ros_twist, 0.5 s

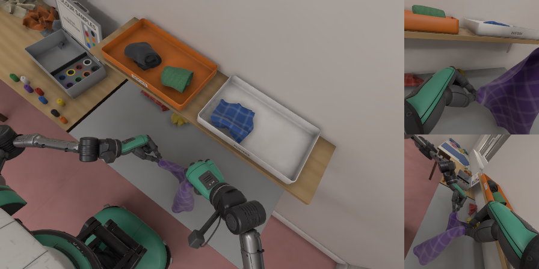R 446 -138 367, 6 19 -98, 30 94 20, 0, tips 14 39 125, 17 53 126, 7 45 63, -10 43 56, -22 41 51. L 465 17 225, 11 -71 -69, -99 -3 -13, 0, tips 16 -40 125, 17 -52 126, 7 -45 62, -10 -43 56, -22 -42 51. Base. Camera 322 -179 978, 38 15 -91, 58 -81 11

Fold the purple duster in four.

right_twist: {linear: {x: 0.015, y: -0.004, z: -0.059}, angular: {x: -0.05, y: 0.01, z: -0.23}}
right_gripper: {position: 0.000}
right_thumb: {thumb_x: 0.000, thumb_y: 0.000, thumb_z: 0.000}
right_index: {index_x: 0.000, index_y: 0.000, index_z: 0.000}
right_middle: {middle_x: 0.000, middle_y: 0.000, middle_z: 0.000}
right_ring: {ring_x: 0.000, ring_y: 0.000, ring_z: 0.000}
right_little: {little_x: 0.000, little_y: 0.000, little_z: 0.000}
left_twist: {linear: {x: -0.005, y: 0.069, z: 0.053}, angular: {x: 0.38, y: -0.04, z: -0.31}}
left_gripper: {position: 0.000}
left_thumb: {thumb_x: 0.000, thumb_y: 0.000, thumb_z: 0.000}
left_index: {index_x: 0.000, index_y: 0.000, index_z: 0.000}
left_middle: {middle_x: 0.000, middle_y: 0.000, middle_z: 0.000}
left_ring: {ring_x: 0.000, ring_y: 0.000, ring_z: 0.000}
left_little: {little_x: 0.000, little_y: 0.000, little_z: 0.000}
cmd_vel: {linear: {x: 0.000, y: 0.000}, angular: {z: 0.000}}
